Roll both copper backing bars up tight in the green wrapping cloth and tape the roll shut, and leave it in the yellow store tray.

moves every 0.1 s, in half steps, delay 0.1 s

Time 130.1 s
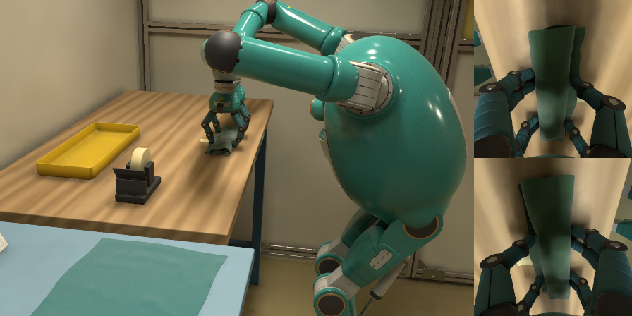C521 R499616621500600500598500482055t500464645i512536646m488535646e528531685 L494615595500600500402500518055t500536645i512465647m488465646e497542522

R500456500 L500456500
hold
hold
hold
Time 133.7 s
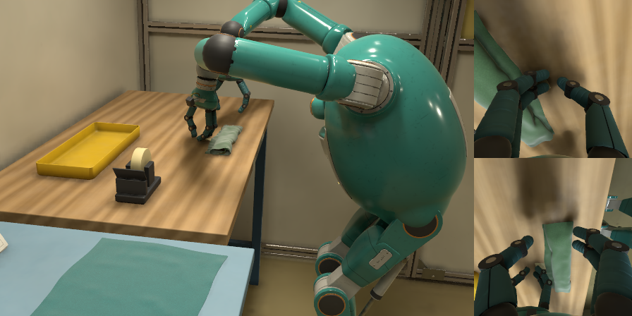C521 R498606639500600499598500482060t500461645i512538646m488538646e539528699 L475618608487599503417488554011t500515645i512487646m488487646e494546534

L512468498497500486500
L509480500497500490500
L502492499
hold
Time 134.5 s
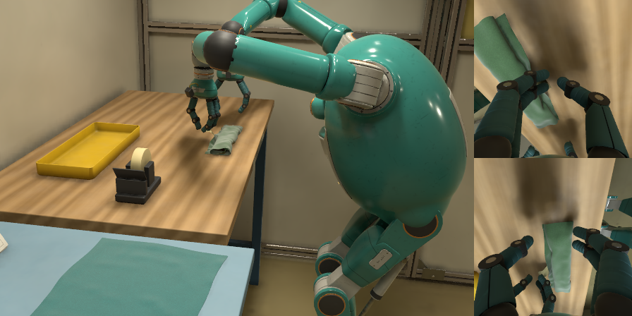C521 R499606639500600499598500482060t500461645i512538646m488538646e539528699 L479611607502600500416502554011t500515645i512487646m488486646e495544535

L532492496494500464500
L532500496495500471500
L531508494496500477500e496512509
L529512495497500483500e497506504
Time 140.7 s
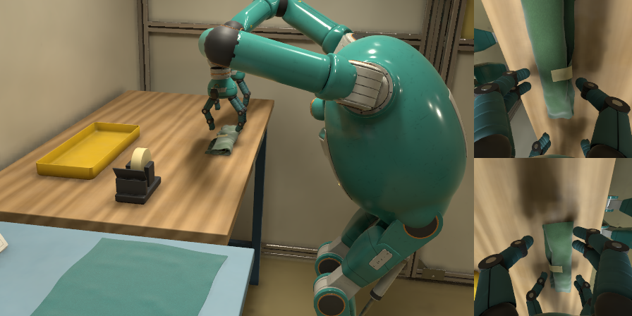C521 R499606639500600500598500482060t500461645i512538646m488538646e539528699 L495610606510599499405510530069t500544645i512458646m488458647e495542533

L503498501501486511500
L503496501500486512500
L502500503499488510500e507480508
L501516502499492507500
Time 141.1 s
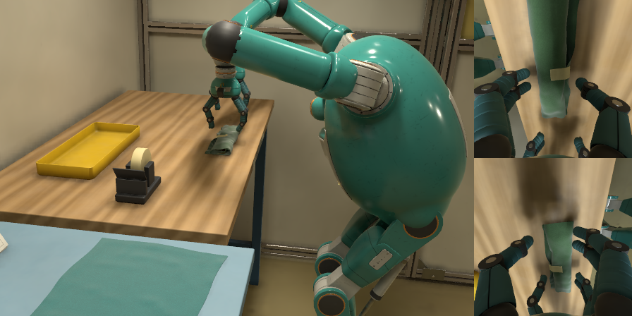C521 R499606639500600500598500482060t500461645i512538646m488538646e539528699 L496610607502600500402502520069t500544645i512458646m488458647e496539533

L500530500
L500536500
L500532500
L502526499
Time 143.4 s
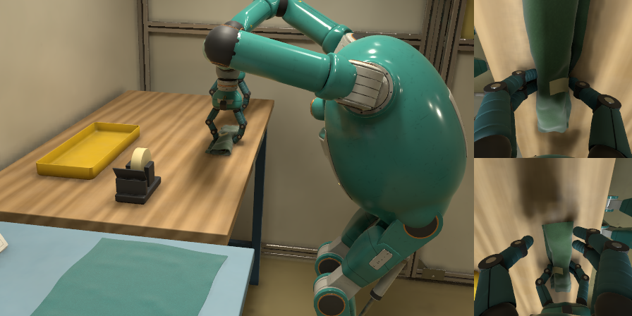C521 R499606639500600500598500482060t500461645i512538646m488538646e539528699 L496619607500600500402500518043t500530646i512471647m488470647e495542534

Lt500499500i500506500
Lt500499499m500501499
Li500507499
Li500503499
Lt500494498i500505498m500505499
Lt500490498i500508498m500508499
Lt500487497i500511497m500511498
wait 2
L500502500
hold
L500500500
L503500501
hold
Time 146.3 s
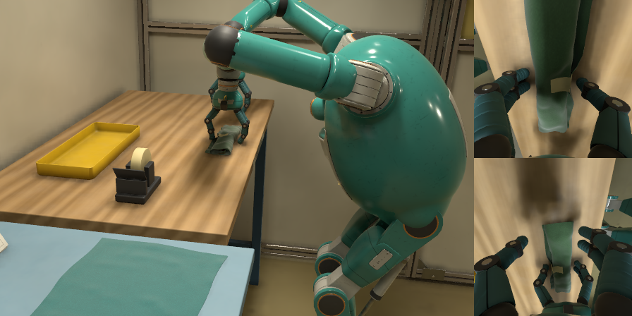C521 R499606639500600500598500482078t500452645i512546646m488547646e539528699 L497619607500600500402500518076t500547646i512455647m488455647e495542535

hold
hold
Lt500499500
L497500499
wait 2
L500498500
hold
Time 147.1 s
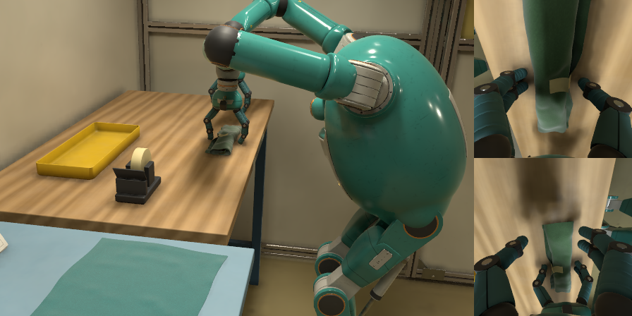C521 R499606639500600500598500482078t500452645i512546646m488547646e539528699 L496619607500600500402500518078t500548646i512453647m488453647e495542534

L498498501
hold
hold
hold
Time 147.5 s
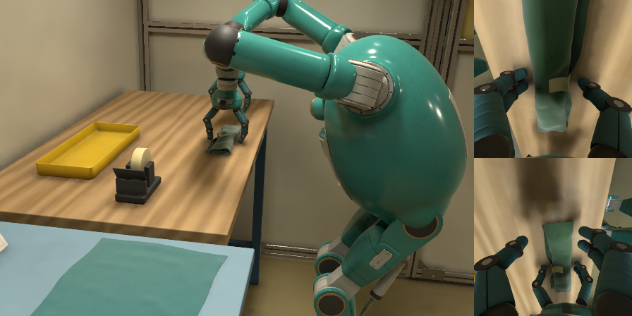C521 R499606639500600500598500482078t500452645i512546646m488547646e539528699 L496619607500600500402500518078t500548646i512453647m488453647e495542534

hold
R499502487 L497486499
R498508464 L498464497
R499512448 L494452485
R497512442 L494460469
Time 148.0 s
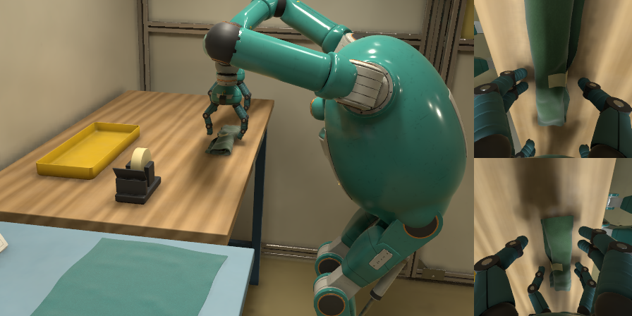C521 R498607634500600500598500482078t500452645i512546646m488547646e537528696 L496614606499600500402499518078t500548646i512453647m488453647e496540534

R497512442 L492472456
R498512444 L491484450
R501510456 L491494459
R499504478 L495498478
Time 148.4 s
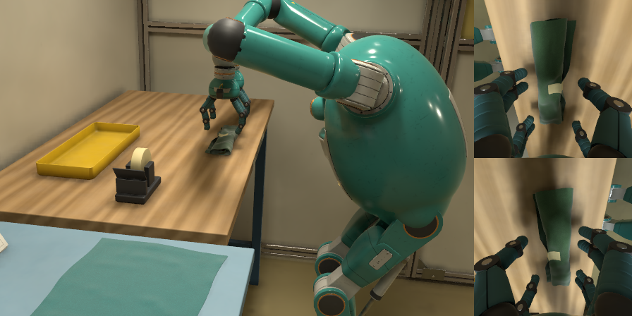C521 R498610621500600500598500482078t500452645i512546646m488547646e529529685 L493609596500600501402499518078t500548646i512453647m488453647e498537523

R500500496
hold
hold
R500516500 L502516499
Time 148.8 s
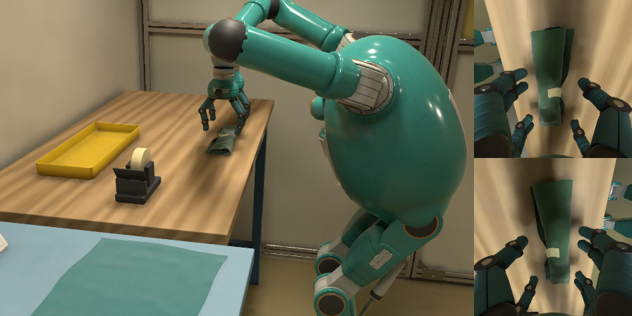C521 R498610621499600500598501482078t500452645i512546646m488547646e529529685 L493609596500600500402500518078t500548646i512453647m488453647e498537522

R500532500500498500500 L503532498500498500500
R500540500 L503540501
R500534500 L501536502
R500528500 L500528500
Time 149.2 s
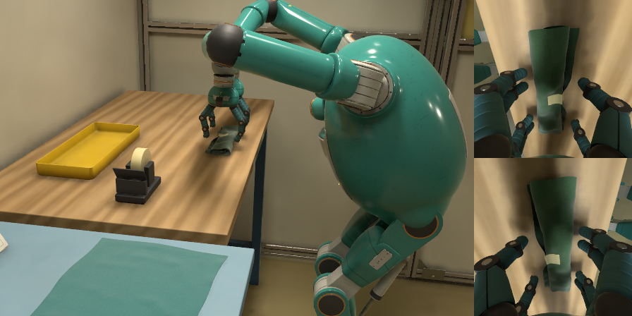C521 R498616621500600500599500483078t500452645i512546646m488547646e528531684 L493615596500600500401500517078t500548646i512453647m488453647e497540523

R500520500 L502520499
R500516500 L500516500e498502505
R500516500e497502495 L500514500
L500508500
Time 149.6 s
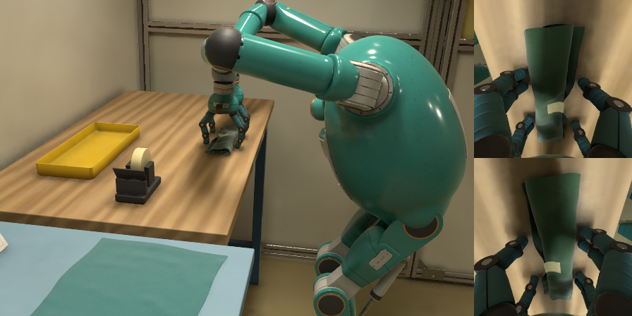C521 R498620621500600500599500483078t500452645i512546646m488547646e527534684 L493619596500600500401500517078t500548646i512453647m488453647e496542523

R500500500500500500500
hold
Li500499500
Rt500505500i500495500m500495500 Lt500496500i500504500m500504500
R502500499t500506500 L502502499500500500500i500505500m500505500
Ri500495500m500495500 L504502500t500496500m500505500
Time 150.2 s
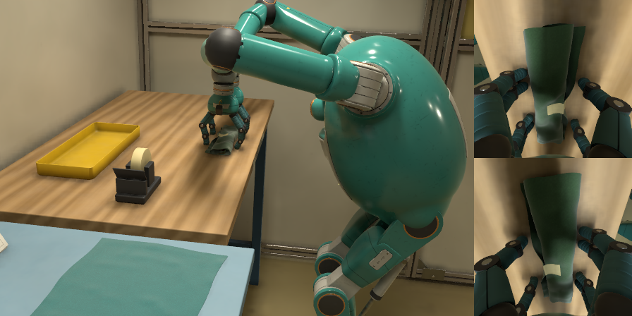C521 R498621621500600500599500483074t500454645i512545646m488545646e526534684 L494620596500600500401500517075t500546646i512454647m488454647e496542523

R503500498t500505500i500495500m500495500 L504500500t500497500i500505500m500505500
R504500500t500505500i500495500m500495500 L504500500t500496500i500505500m500505500
Ri500495500m500495500 Lt500496500i500505500m500505500
Rt500505500i500495500m500495500 Lt500496500i500505500m500505500
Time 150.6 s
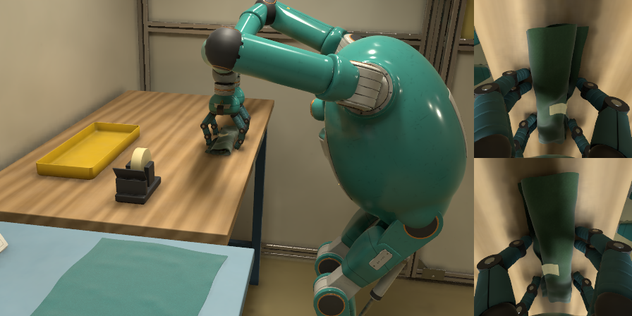C521 R499621621500600500599500483064t500460645i512540646m488540646e526534684 L495620595500600500401500517067t500543646i512458647m488459647e496542523

Rt500505500i500495500m500495500 Lt500495500i500505500m500505500
Rt500505500i500495500m500495500 Lt500495500i500505500m500505500
Rt500505500i500495500m500495500 Lt500495500i500505500m500505500
Rt500505500i500495500m500495500 Lt500495500i500505500m500505500
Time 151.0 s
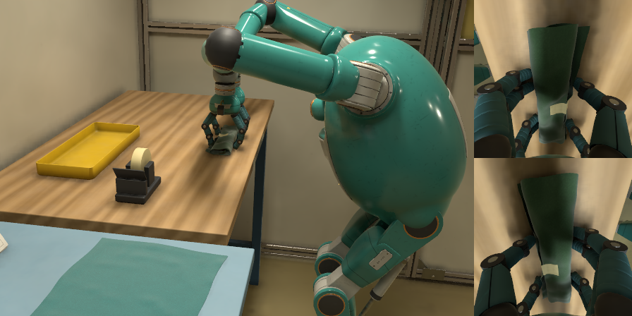C521 R499621621500600500599500483053t500465645i512535646m488535646e527534684 L495620595500600500401500517057t500538646i512463647m488465647e496542523

Rt500505500i500495500m500495500 Lt500495500i500505500m500505500
Rt500505500i500495500m500495500 Lt500495500i500505500m500505500
Rt500505500i500495500m500495500 Lt500494500i500505500m500505500
Rt500505500i500495500m500495500 Lt500494500i500505500m500505500
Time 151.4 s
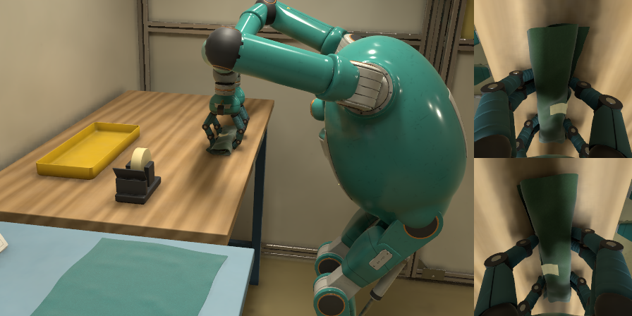C521 R499621621500600500599500483043t500470645i512530646m488530647e527534684 L495620595500600500401500517046t500532646i512467647m488470647e496542523

Rt500505500i500495500m500495500 Lt500494500i500505500m500505500
R500502500t500501500i500495500 Lt500494499i500505500m500505500
Ri500494500m500494500 Lt500498499i500505500m500506500
Li500506500
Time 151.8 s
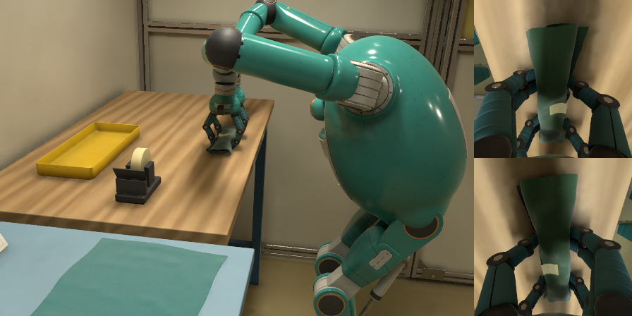C521 R499621621500600500599500483041t500471646i512528647m488528647e527533684 L495620595500600500401500517040t500530646i512472647m488473647e496541523

Ri500494499m500494499 Lm500507499
Ri500493499m500493499 Lt500498499i500506499m500507499
Rt500502499m500493499 Lt500498499i500507499m500507499
Rm500498499 Lt500498499
Rt500502499i500493499 Lt500499499m500507499
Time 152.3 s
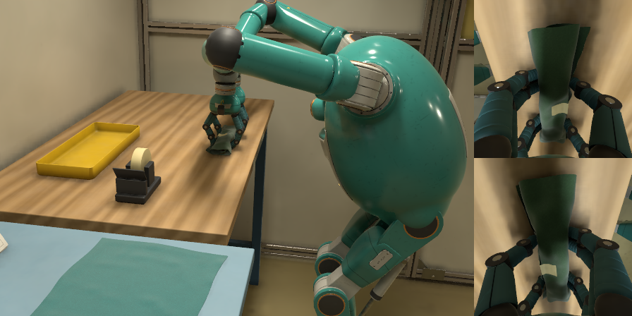C521 R499621621500600500599500483041t500469646i512526647m488526647e527533684 L495620595500600500401500517040t500533646i512475647m488476647e496542523

Ri500498499m500497499 Li500506499
Rt500512497i500490497m500490497 Lt500499500
R497500499t500521494i500483495m500483495 L497500499t500499500i500506500m500507500
R497488499t500527491i500478493m500478493 L496488500t500499500
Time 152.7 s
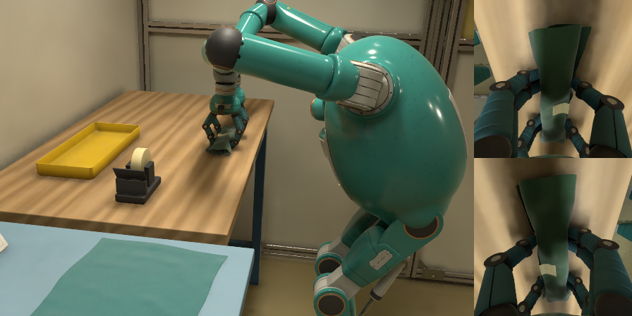C521 R499621621500600500599500483040t500469645i512526647m488526647e527534684 L495620595500600500401500517041t500535646i512477647m488478647e496542523

R497472499m500479493 L494472501i500507499m500507499
R491454500i500479493 L488456502t500499500i500508499m500509499
R483446503 L480448504i500508499m500509499
R463442507 L460448506i500507499m500509498
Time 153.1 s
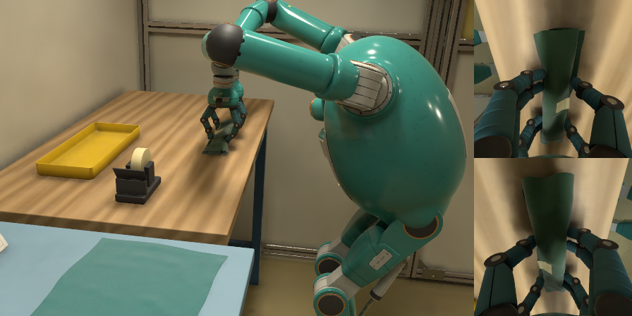C521 R497615621500600500599500483039t500469645i512525647m488525647e528532684 L493613596500600500401500517035t500535646i512483647m488482648e497539523

R442442512 L441456510i500506500m500507499
R431446511500502500500 L431458511498502501500i500505500m500507500
R432454510 L433462512i500505500m500505500
R458470507 L458476507i500506500m500506500
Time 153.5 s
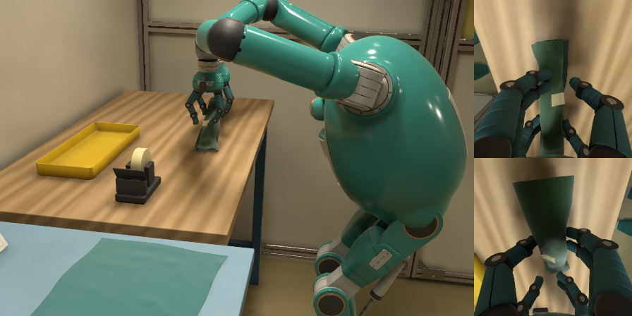C521 R483603623501600500598499482039t500470645i512525646m488525647e527530682 L479602598500600500402500518027t500535646i512490647m488492647e497537526

R486486503 Li500506500m500506500
Lt500495499i500503499m500503499
R502494499 Lt500484496i500509495m500510495
Lt500495500i500501500m500500499
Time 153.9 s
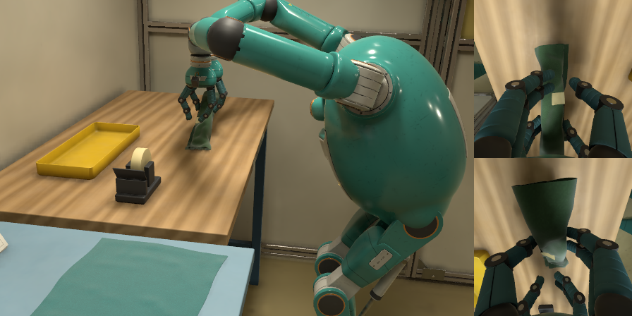C521 R482602624500600500598500482039t500470645i512525646m488525647e527530681 L477601599500600500402500518019t500532645i512495646m488496647e497537527

L500500500t500496501m500498501
Lt500498501
Lt500496501
Lt500495500
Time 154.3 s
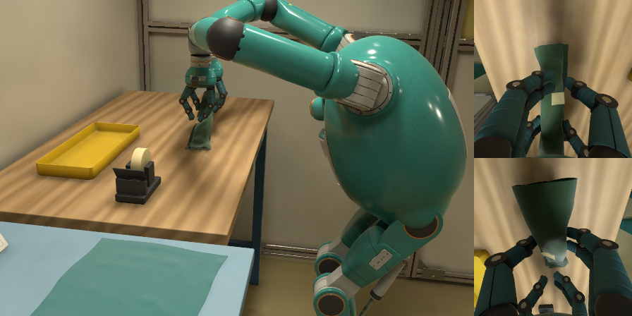C521 R482602624500600500598500482039t500470645i512525646m488525647e527530681 L477601599500600500402500518011t500524645i512496647m488496646e497537527

R500496500 Lt500495500
Lt500495500
Lt500495500
Lt500495500
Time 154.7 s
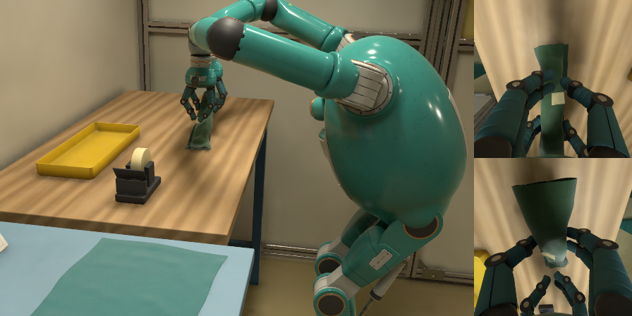C521 R482602624500600500598500482039t500470645i512525646m488525647e527530681 L477601599500600500402500518005t500518645i512496647m488496647e497537527

Lt500495500
Lt500495500
Lt500495500
Lt500495500
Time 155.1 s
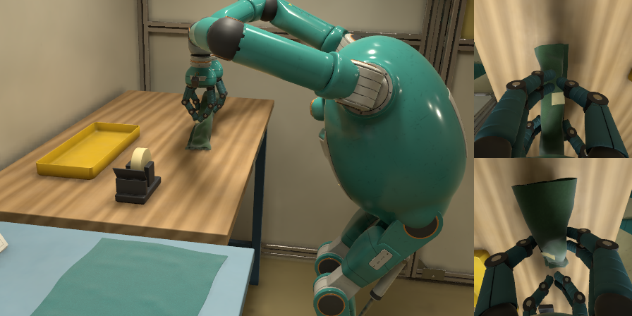C521 R482602624500600500598500482039t500470645i512525646m488525647e527530681 L477601599500600500402500518000t500513645i512496647m488496647e497537527

Lt500495500
Lt500495500
Lt500496498i500504498m500504498
Lt500488493i500510495m500510495
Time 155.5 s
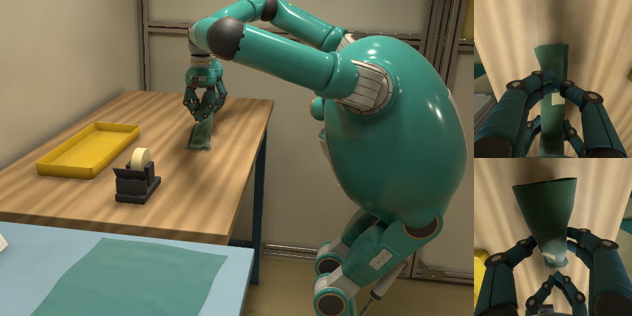C521 R482602624500600500598500482039t500470645i512525646m488525647e527530681 L477601599500600500402500518000t500507646i512496647m488496647e497537527

Lt500480488i500517491m500517491
Lt500482490i500514493m500514493
Lt500490495i500508496m500508496
Lt500497499i500502499m500502499
R501500502 Lt500501500i500499500m500499500
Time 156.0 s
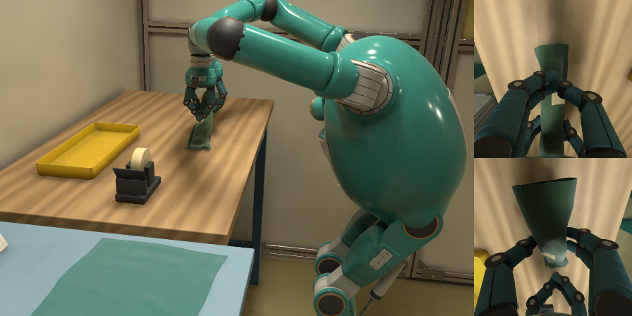C521 R482602624500600500598500482039t500470645i512525646m488525647e527530681 L477601599500600500402500518000t500504644i512499645m488499645e497537527

R502514508 L500502504t500512502i500487503m500487503
R503528517 L502504508t500526503i500472503m500472503
R503536517e501512513 L500504509t500537501i500460501m500460501
R503538514e498512508 L500504509t500530500
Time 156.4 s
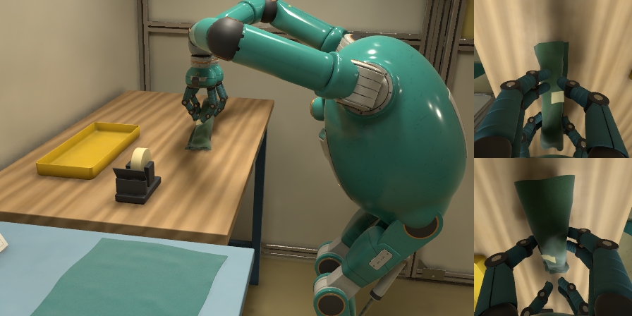C521 R482608627500600500598500482038t500470645i512525647m488524646e527532684 L477602600500600500402500518034t500527647i512476649m488476648e497537528

R504540511e498514508 L502504508
R500538509e497516506 L502506508
R501536506m500481494e496518505 L500506509i500498499m500498499
R500528504e497512504 L500502509
